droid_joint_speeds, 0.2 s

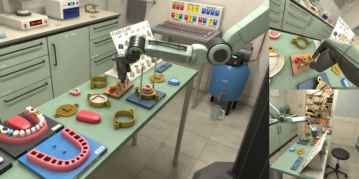R joints 33 38 59 -38 -81 69, 590 -483 940, -1 -7 -100, -21 -98 7, 9, tips 20 36 149, 21 76 150, 8 52 90, -13 48 80. Torso joints 739. Base. Camera 1147 491 1489, -48 -73 -48, -85 52 6

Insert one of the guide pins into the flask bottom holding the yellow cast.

[0.00, -0.03, -0.16, -0.05, 0.17, 0.14, 0.92, 0.000, 0.000, 0.000, 0.000, 0.000, 0.000, 0.000, 0.000, 0.000, 0.000, 0.000, 0.000, 0.000, 0.000, 0.000, 0.00]
